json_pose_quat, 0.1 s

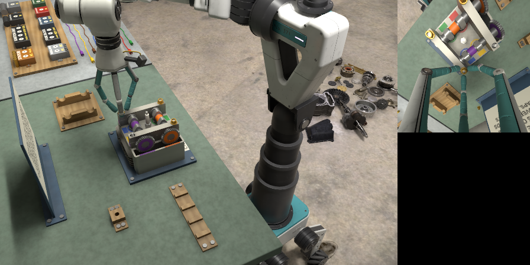R 479 -208 132, 0 0 -100, 99 17 0, 22, tips 0 -17 200, 15 9 199, -15 8 200. Camera 760 571 777, -42 -60 -68, -82 57 0
{"arm": {"position": [0.479, -0.208, 0.132], "rotation": [0.002, -0.644, -0.765, -0.001], "gripper": 0.022, "thumb": [0.000, -0.017, 0.200], "index": [0.015, 0.009, 0.199], "middle": [-0.015, 0.008, 0.200]}}

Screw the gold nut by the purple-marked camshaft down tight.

{"arm": {"position": [0.480, -0.208, 0.133], "rotation": [0.001, -0.636, -0.772, -0.001]}}
